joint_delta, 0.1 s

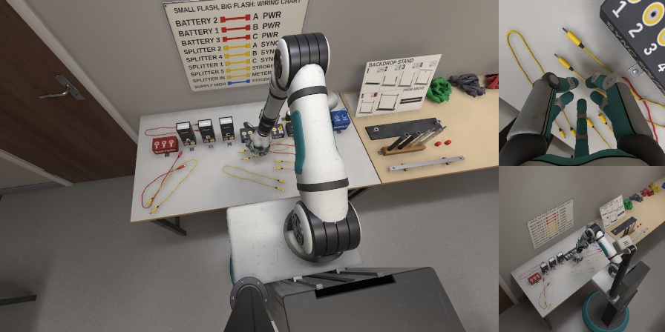R joints 0 56 105 28 23 76, 533 48 827, -4 18 -98, -20 -96 -17, 30, tips 0 -23 147, 22 -7 146, 14 18 147, -14 18 146, -22 -7 147. Torso joints 816. Base. Camera 5 176 1741, 44 -7 -90, -17 -99 0

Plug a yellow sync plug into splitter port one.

R418518493374452596499t500500500i500499500m500500500r501500500l500500500 B500500500
